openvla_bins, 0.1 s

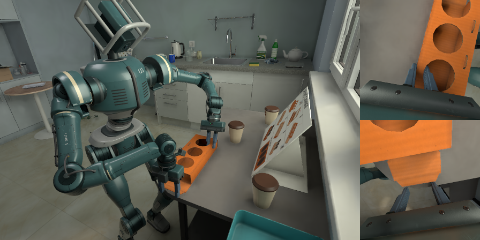R -40 275 762, 5 92 39, 89 14 -43, 56. L 152 125 969, -9 99 5, -88 -10 46, 19. Base. Camera 589, -5 -90 -44

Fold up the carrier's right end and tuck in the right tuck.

128 124 128 115 128 127 130 128 129 128 130 128 127 29 128 128 128
